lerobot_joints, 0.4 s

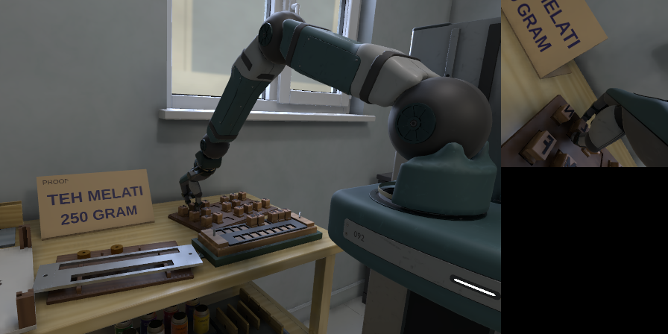R joints 89 60 80 3 -16, 75 -686 34, -16 -4 -99, 23 -97 0, 9, tips 15 29 124, 16 62 125, 7 43 74. Torso joints 626. Base. Camera 496 212 365, -56 -80 -20, -82 57 5
{"j1.pos": 89.2, "j2.pos": 59.9, "j3.pos": 79.6, "j4.pos": 2.6, "j5.pos": -15.8, "grip.pos": 9, "thumb_x.pos": 15.2, "thumb_y.pos": 28.8, "thumb_z.pos": 124.2, "index_x.pos": 15.6, "index_y.pos": 62.4, "index_z.pos": 124.8, "middle_x.pos": 6.6, "middle_y.pos": 43.2, "middle_z.pos": 74.1, "t1.pos": 626.3, "forward.pos": 0.0, "left.pos": 0.0, "turn_left.pos": 0.0}

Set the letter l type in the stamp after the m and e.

{"j1.pos": 89.3, "j2.pos": 55.7, "j3.pos": 81.7, "j4.pos": 4.7, "j5.pos": -15.9, "grip.pos": 0, "thumb_x.pos": 16.1, "thumb_y.pos": 40.4, "thumb_z.pos": 121.1, "index_x.pos": 16.5, "index_y.pos": 52.5, "index_z.pos": 122.5, "middle_x.pos": 6.7, "middle_y.pos": 43.3, "middle_z.pos": 68.9, "t1.pos": 626.4, "forward.pos": 0.1, "left.pos": 0.0, "turn_left.pos": 0.0}
